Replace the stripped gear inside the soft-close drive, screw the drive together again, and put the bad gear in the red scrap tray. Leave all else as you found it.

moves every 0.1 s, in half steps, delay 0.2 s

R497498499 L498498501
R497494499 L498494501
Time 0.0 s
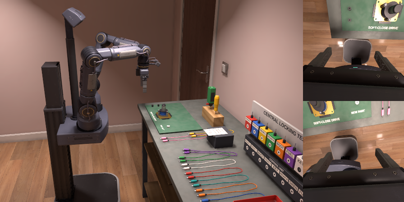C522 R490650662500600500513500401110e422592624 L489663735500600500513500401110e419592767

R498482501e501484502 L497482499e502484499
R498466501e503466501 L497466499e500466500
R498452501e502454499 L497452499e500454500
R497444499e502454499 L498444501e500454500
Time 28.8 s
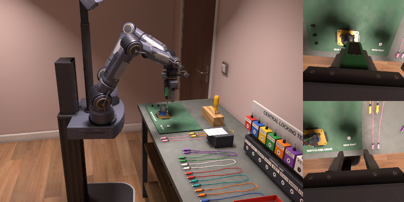C522 R532664653500600500520500402050e476574609 L530665697500600500519500402042e469571731

L491482501
L468478499
L442480499
L433494510
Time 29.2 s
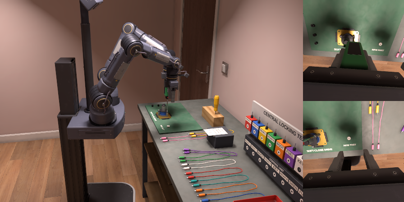C522 R533664653500600500520500402050e476574609 L530663698500600500520500402042e466570732

L446502523
L464506526
L477508520
L488508510
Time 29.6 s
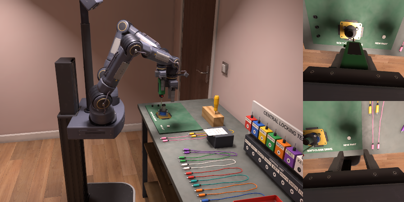C522 R532664653500600500520500402050e476573609 L519662700501600500519500402042e458568735

L493512504
L498514501
L500516500
L497516499
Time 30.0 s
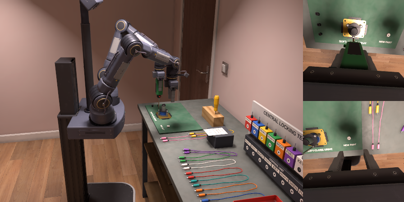C522 R532664653500600500520500402050e476573609 L516664702500600500520500402042e457567737

L497522499
hold
L498524501
hold
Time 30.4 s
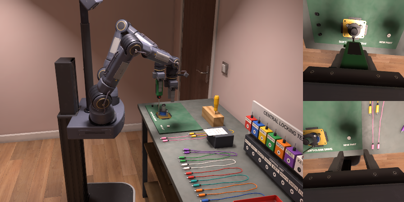C522 R532664653500600500520500402050e476573609 L516665702500600501520500402042e458567736

L497524502
hold
L497524502
hold
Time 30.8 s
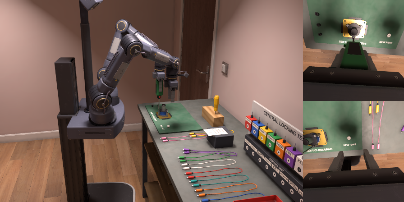C522 R532664653500600500520500402050e476574609 L516665702500600500519500402042e458568736

L497524502
hold
L497524502
hold
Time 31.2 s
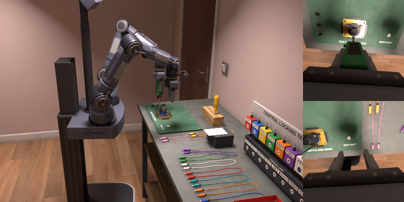C522 R532664653500600500520500402050e476574609 L516665702500600500519500402042e458568736

hold
hold
L497524502
hold
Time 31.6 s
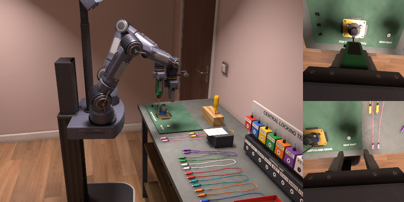C522 R532664653500600500520500402050e476574609 L516665702500600500519500402042e457568736

hold
hold
L497524502
hold
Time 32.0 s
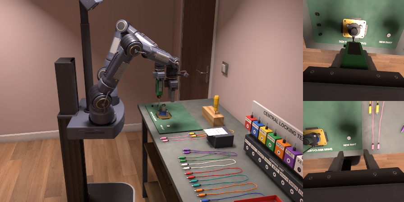C522 R532664653500600500520500402050e476574609 L516665702500600500519500402042e457567736

hold
L496522501
hold
hold
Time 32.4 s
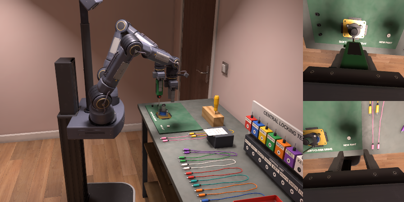C522 R532664653500600500520500402050e476574609 L516665702500600500519500402042e457567736

hold
hold
hold
L497520502
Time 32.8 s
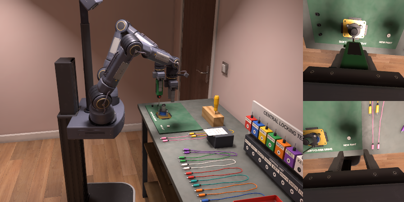C522 R532664653500600500520500402050e476574609 L516665702500600500519500402042e457567736

hold
hold
hold
hold
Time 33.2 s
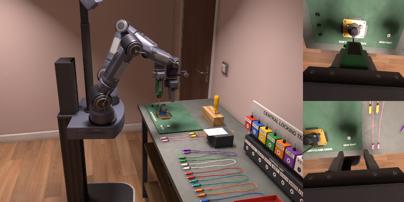C522 R532664653500600500520500402050e476574609 L516665702500600500519500402042e457567736

hold
R498494511 L496500501
R495492525 L494476502
R491508551 L487444509
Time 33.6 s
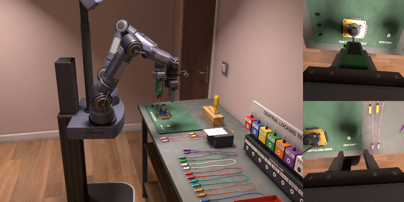C522 R532664653500600500520500402050e476574609 L516665702500600500519500402042e457567736

R485528569 L476420522
R482544586 L474430555
R484548589 L481458589
R484550594 L487476609
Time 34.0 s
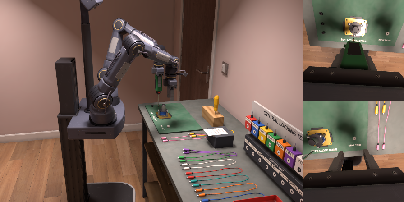C522 R530667665500600500520500402050e480576617 L513654705500600500519500402042e447566740

R486550592 L488482610
R483552592 L488482610
R485550591 L489484607
R487544583e523540564 L489484600
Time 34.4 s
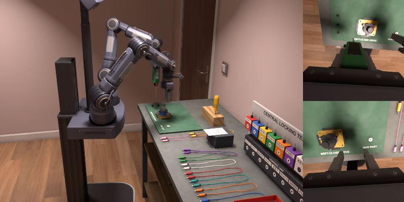C522 R528677684500600499520500402050e486582632 L511649727500600500519500402042e437566745

R487540575502502499500e518538557 L489486593
R488530555 L493488569
R492522539 L493490548
R496510517 L496494519
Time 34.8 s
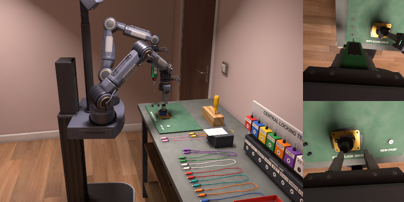C522 R525687701500600500519500402050e489589644 L509646748500600500520500402042e433566747

hold
hold
L498496497
hold
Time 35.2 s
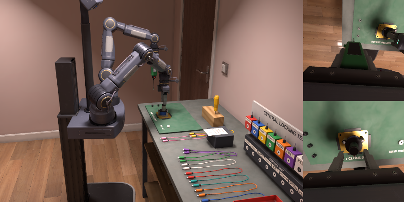C522 R524689704500600500519500402050e489590646 L508646752500600500520500402042e433566747

hold
R498498497
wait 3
R499508496
R499518496
R499534496
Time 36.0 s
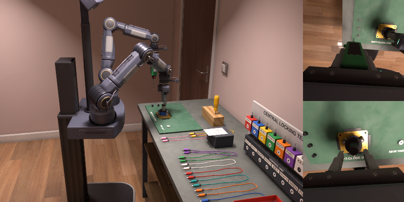C522 R524689704500600500519500402050e490590646 L508646752500600500520500402042e433566747

R499542498
R499538498
R499526498
R498514497
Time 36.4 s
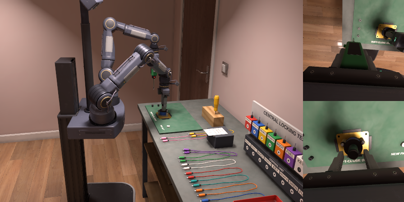C522 R525696704500600500519500402050e492594648 L508646752500600500520500402042e433566747

hold
hold
R497498499500500500460
R497498499500500500460
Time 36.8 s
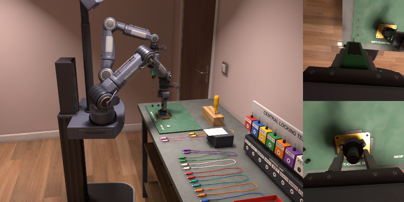C522 R525699704500600500519500402050e492594648 L508646752500600500520500402042e433566747

R499498498500500500460
hold
R499498498500500500464
hold
hold
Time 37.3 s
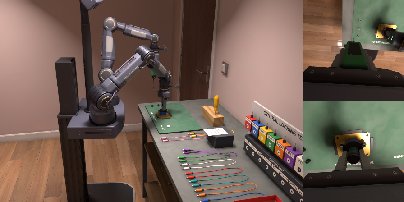C522 R525698704500600500519500402027e492594648 L508646752500600500520500402042e433566747

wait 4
R498486497
R498476497
R496470498
R497472499
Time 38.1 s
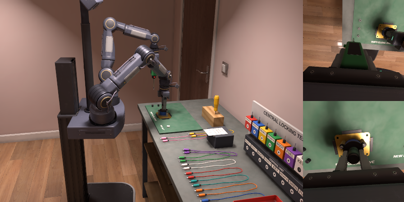C522 R525697704500600500519500402027e492594648 L509646752500600500520500402042e433566747

R499482498
R499492498
hold
hold
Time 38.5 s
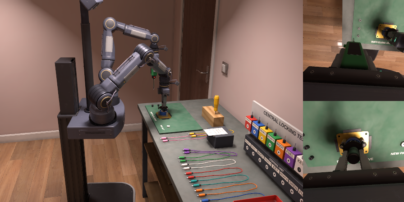C522 R525693704500600500519500402027e491592647 L508646752500600500520500402042e433566747

R506482498
R521468499
R552470500
R582488502
R598512503
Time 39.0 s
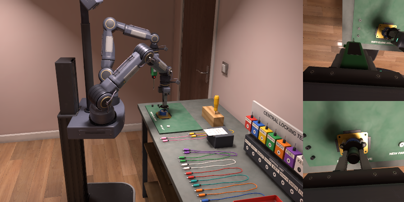C522 R528689704500600500519500402027e491593646 L508646752500600500520500402042e433566747

R595534503
R567554500
R535564499
R512558500
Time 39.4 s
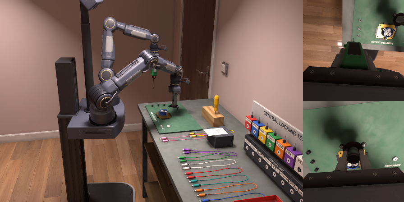C522 R547693705499600500519500402027e499606650 L509646752500600500520500402042e433566747

R501540497
R498522497
R498508497500500500522
R497502499
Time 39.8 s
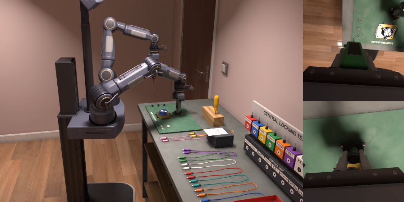C522 R550703705500600500519500402027e501612652 L508646752500600500520500402042e433566747

hold
hold
hold
hold
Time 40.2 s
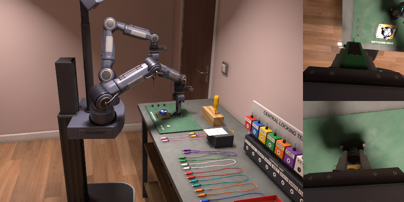C522 R550704705500600499519499402028e502612652 L508646752500600500520500402042e433566747

hold
hold
R498486497
R498474497
R499460498
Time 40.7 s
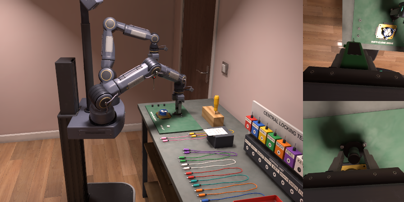C522 R549704705500600499519499402049e501612652 L509646752500600500520500402042e433566747

R493454497502500499518
R472458497
R445470495500500500500
R423494495e479454485
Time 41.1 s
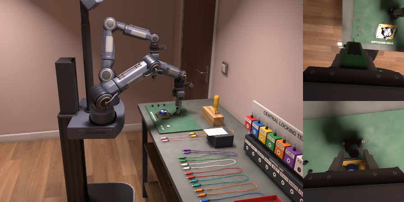C522 R549697705500600500519500402049e500609651 L509646752500600500520500402042e433566747

R415514493e480462487
R415524493
R425522494
R447514496
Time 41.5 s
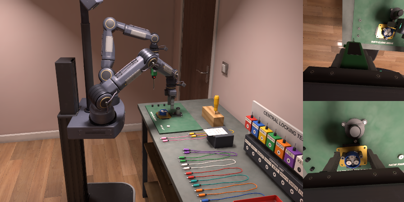C522 R534697704500600500519500402067e496599648 L508646752500600500520500402042e433566747

R462510496
R479504497
hold
hold
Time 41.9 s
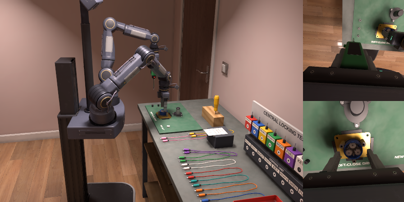C522 R524700704500600500519500402067e492595648 L508646752500600500520500402042e433566747

hold
R499508498
R499518498
R499528498
R499534498
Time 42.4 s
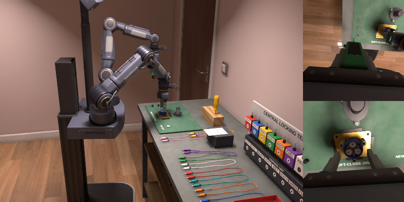C522 R523701704500600500519500402067e492595649 L508646752500600500520500402042e433566747

R499530498
R499522498
R499508498
hold
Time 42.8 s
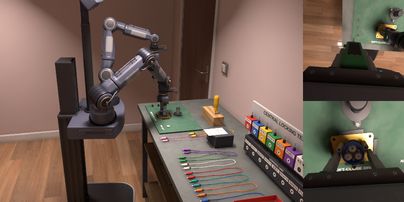C522 R524708704500600500519500402067e494599651 L509646752500600500520500402042e433566747

hold
R497498499500500500460
R497500499500500500460
R497500499500498500460
hold
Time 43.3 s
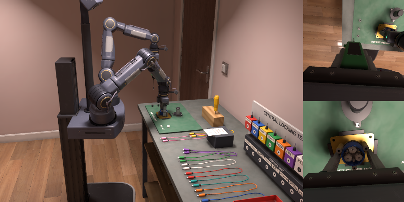C522 R524708704500600500519500402067e494599651 L508646752500600500520500402042e433566747

hold
R498498497
R498498497502500499460
R499498498502502499460
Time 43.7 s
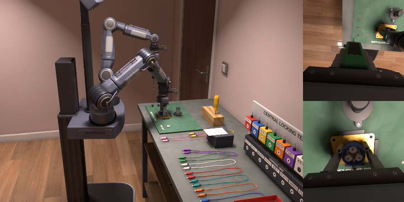C522 R523708704500600500520500402054e494599651 L508646752500600500520500402042e433566747

R499498498500502500490
R499498498500500500490
R498498497500498500490
hold
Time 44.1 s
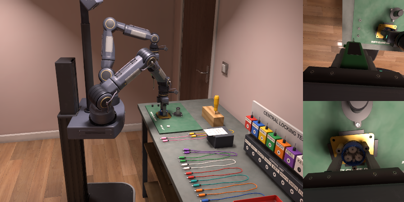C522 R524708704500600500519500402053e494599651 L508646752500600500520500402042e433566747

hold
R497498499
hold
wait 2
R499488498
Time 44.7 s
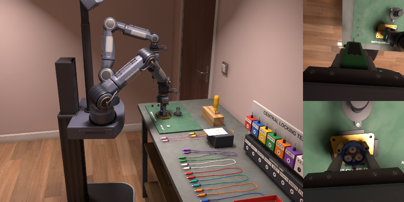C522 R523708704500600500520500402053e494599651 L508646752500600500520500402042e433566747

R499476498
R499462498
R501454494
R516448480
R536450464
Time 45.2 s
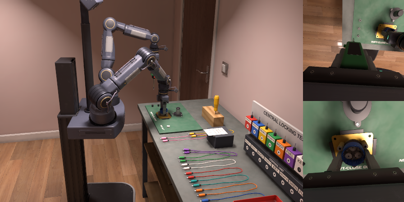C522 R524704704500600500520500402053e493597650 L508646752500600500520500402042e433566747

R556468447
R568486436
R574500430
R573506433
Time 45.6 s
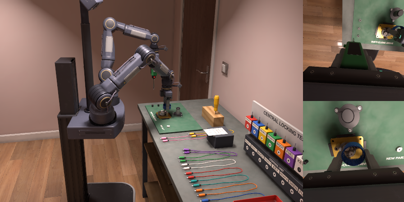C522 R530695698500600500520500402053e493593643 L508646752500600500520500402042e433566747

R563526440
R554544448
R533558467
R515556483
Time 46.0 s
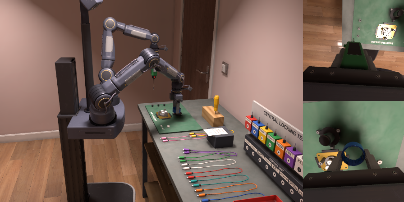C522 R545697685500600500520500402053e499597636 L508646752500600500520500402042e433566747

R501544494
R499532498
R499518498
R499508498500502500515
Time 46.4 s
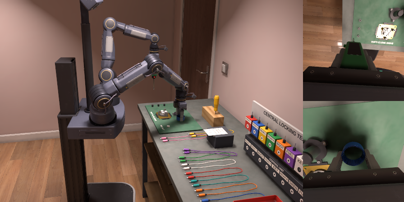C522 R550709680500600500520500402053e504604636 L508646752500600500520500402042e433566747

R499500498
hold
hold
hold
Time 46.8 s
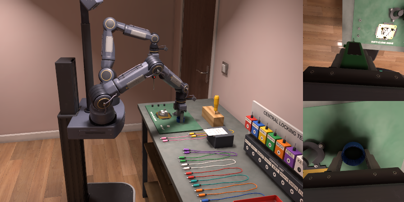C522 R550711680500600500519500402053e504606636 L508646752500600500520500402042e433566747

hold
hold
hold
R499490498
R499478498
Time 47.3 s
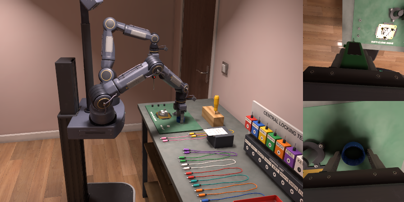C522 R550711680500600500519500402068e504606636 L508646752500600500520500402042e433566747

R497466499
R494458502500500500488e491480489
R473454520e484474498
R450456540
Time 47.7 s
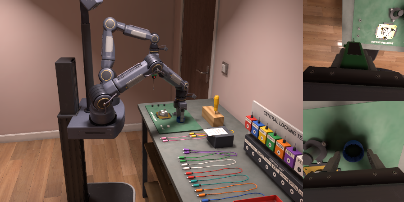C522 R550707680500600500519500402068e503604636 L508646752500600500520500402042e433566747

R425472561
R415490572
R415504572
R421504566
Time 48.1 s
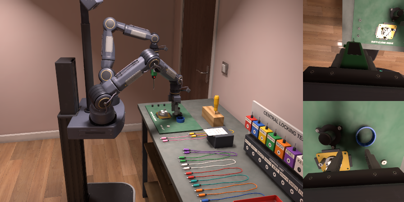C522 R537700692500600500519500402056e497597641 L508646752500600500520500402042e433566747

R439504549
R455502534
R479500516
R492498505
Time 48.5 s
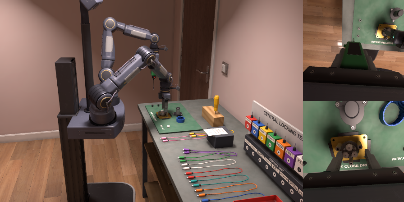C522 R524701703500600499519499402056e492595648 L508646752500600500520500402042e433566747

hold
hold
R498502497502498499500
R498508497
R498516497
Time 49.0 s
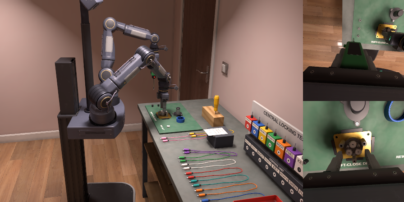C522 R523701704500600500519500402056e492595649 L509646752500600500520500402042e433566747

R499522498
R499520498
R499514498
R498508497
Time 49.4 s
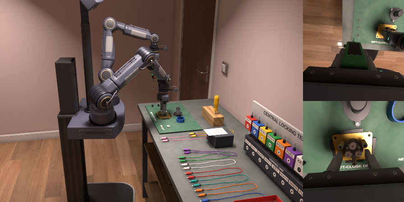C522 R523705704500600500520500402056e493597650 L508646752500600500520500402042e433566747

hold
hold
R497498499500500500460
R497498499500500500460
R499498498500500500460
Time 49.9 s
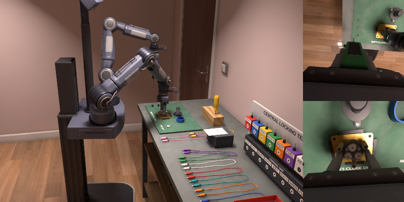C522 R523706703500600500520500402056e494598650 L508646752500600500520500402042e433566747

hold
R499498498500500500460
R497498499500500500460
R497498499500500500490
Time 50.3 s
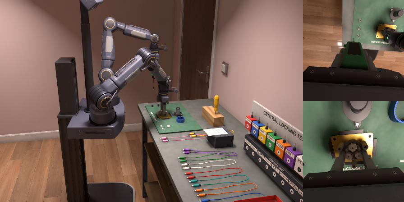C522 R524706703500600500520500402042e494598650 L508646752500600500520500402042e433566747

R499498498500500500490
R498498497500500500490
hold
hold
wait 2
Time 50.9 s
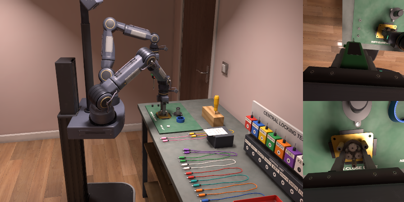C522 R523706703500600500520500402041e493598650 L508646752500600500520500402042e433566747

hold
R499488498
R499476498
R497462499
R498456494
R506450470
R516452440
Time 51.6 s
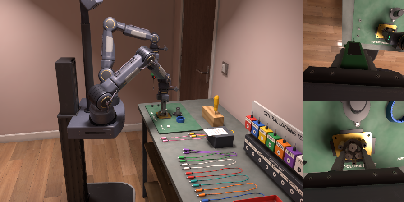C522 R523701703500600500520500402041e492594649 L508646752500600500520500402042e433566747

R524468415
R528492403
R527518402
R523538411
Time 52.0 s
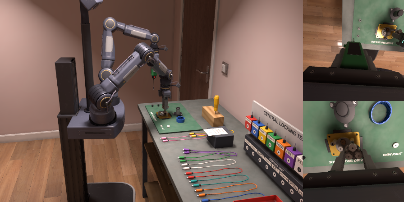C522 R527694693500600500520500402041e491589640 L508646752500600500520500402042e433566747

R516554440e526520474
R508560468e529530493
R501552487
R499538496
